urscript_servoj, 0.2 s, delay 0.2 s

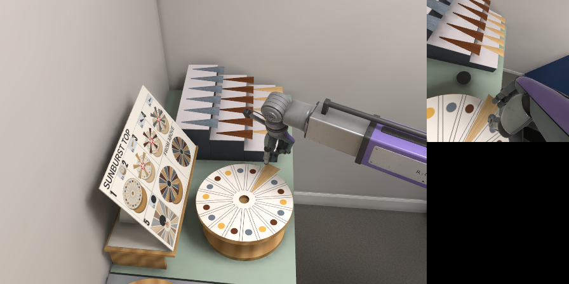R joints 23 92 121 -12 -93 94, 607 -260 185, 19 37 -91, -42 -81 -42, 22, tips 15 29 122, 23 66 123, 7 66 123, -8 31 78, -18 32 71. Torso joints 691. Base. Camera 633 624 1109, 12 -71 -69, -99 -13 -4
servoj([0.4079, 1.6095, 0.121, -0.2137, -1.6229, 1.6325])
rq_move(195)
set_thumb([0.015, 0.029, 0.122])
set_index([0.023, 0.066, 0.123])
set_middle([0.007, 0.066, 0.123])
set_ring([-0.008, 0.031, 0.078])
set_little([-0.018, 0.032, 0.071])
set_torso([0.691])
set_base([0.000, 0.000, 0.0000])

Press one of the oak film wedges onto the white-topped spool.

servoj([0.2687, 1.5722, 0.139, -0.2004, -1.6222, 1.8074])
set_thumb([0.015, 0.030, 0.121])
set_ring([-0.008, 0.030, 0.077])
set_base([0.000, 0.000, -0.0001])
